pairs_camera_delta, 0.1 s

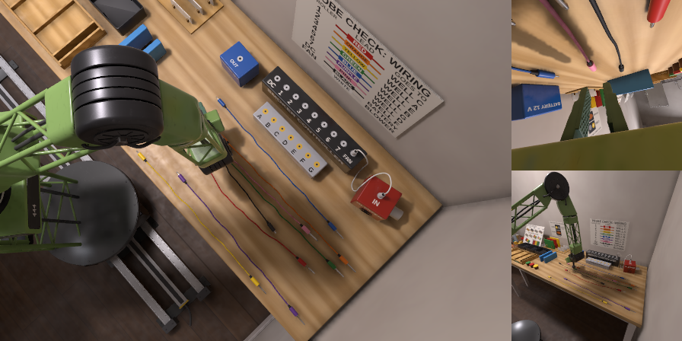R -187 -199 1192, -30 -65 70, -92 39 -4, 22. Camera 1188, -3 -17 -99

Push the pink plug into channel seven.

position x=-3 y=-8 z=+20 rotation rx=+0.0 ry=-0.2 rz=-1.0 grip=-1
